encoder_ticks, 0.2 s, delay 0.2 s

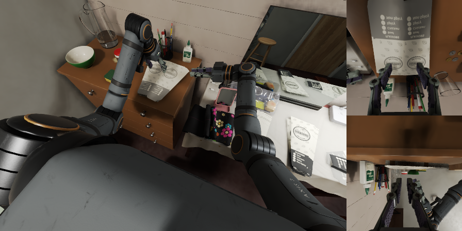R joints 43 -14 49 59 -82 -84, 611 131 71, 0 94 -34, -100 0 0, 14. L joints 25 23 110 25 -113 8, 545 302 95, 34 0 -94, 0 100 0, 64. Torso joints 628. Camera 114 28 544, 43 19 -88, 40 -92 0
2543,1884,2603,2720,1114,1095,14,2328,2307,3297,2327,764,2142,64,628

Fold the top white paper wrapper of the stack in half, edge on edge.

2544,1885,2600,2720,1115,1094,14,2331,2287,3261,2303,765,2121,64,628
